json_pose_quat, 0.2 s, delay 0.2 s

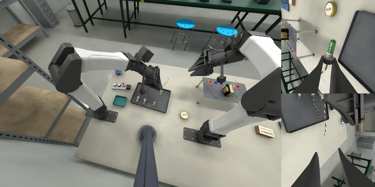R 316 -160 220, 3 81 -58, -1 58 81, 35. L 235 -22 137, -1 -80 -60, 3 60 -80, 16. Camera -95 15 629, 49 11 -86, 22 -97 0
{"right": {"position": [0.316, -0.160, 0.220], "rotation": [0.015, 0.000, 0.889, 0.458], "gripper": 0.035}, "left": {"position": [0.235, -0.022, 0.137], "rotation": [0.003, 0.015, 0.893, -0.449], "gripper": 0.016}}

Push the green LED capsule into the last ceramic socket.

{"right": {"position": [0.332, -0.199, 0.222], "rotation": [0.056, 0.014, 0.933, 0.356]}, "left": {"position": [0.221, -0.039, 0.103], "rotation": [0.009, 0.025, 0.945, -0.326], "gripper": 0.012}}
